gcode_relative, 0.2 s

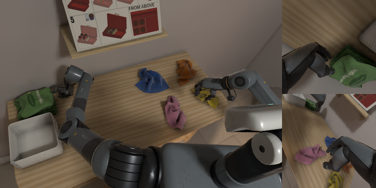R 506 -154 1003, 0 1 -100, 57 82 1, 35, tips 17 21 123, 26 72 125, 6 72 125, -15 72 121. L 566 622 852, -4 89 -45, -24 43 87, 34, tips 16 -21 124, 26 -72 125, 6 -72 125, -15 -72 121. Base. Camera -49 231 1757, 58 -7 -81, 1 -100 10

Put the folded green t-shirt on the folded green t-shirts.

T2 G91 G1 X2.8 Y-6.9 Z0.6 A-0.6 B-0.1 C0.0 S34.0
